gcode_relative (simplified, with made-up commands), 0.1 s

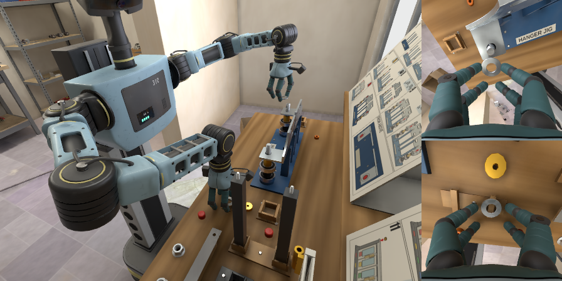R 401 -89 19, 0 0 -100, 18 -98 0, 43, tips 19 -30 131, 19 30 131, -19 30 131, -19 -30 131. L 457 362 180, 0 0 -100, -34 -94 0, 29, tips 18 22 131, 19 -23 131, -19 -14 129, -19 14 129. Base. Camera 624 -498 543, -43 72 -55, 89 45 -10

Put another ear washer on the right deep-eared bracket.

T1 G91 G1 X0.0 Y0.0 Z0.0 A0.0 B0.0 C0.0 S43.9
T2 G91 G1 X0.0 Y0.0 Z0.0 A0.0 B0.0 C0.0 S13.6
T2 M100 (thumb) 0.0 1.0 0.0
T2 M100 (index) 0.0 -1.1 0.5
T2 M100 (middle) 0.0 -1.3 0.3
T2 M100 (ring) 0.0 1.3 0.3
